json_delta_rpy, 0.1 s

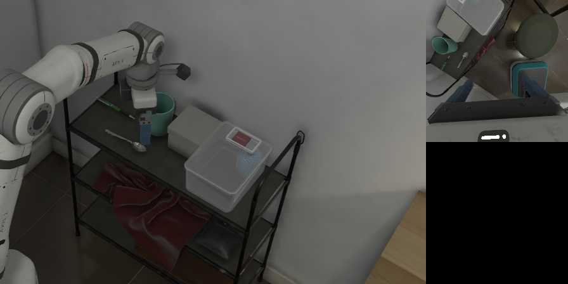R 427 400 353, 0 0 -100, 0 -100 0, 110. Camera 261 -650 1522, 20 62 -76, 97 -20 9

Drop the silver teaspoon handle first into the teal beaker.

{"arm": {"position": {"x": 0.4, "y": 7.2, "z": -7.1}, "rotation": {"roll": 0.4, "pitch": 0.3, "yaw": -1.5}, "grip": 0.64}}
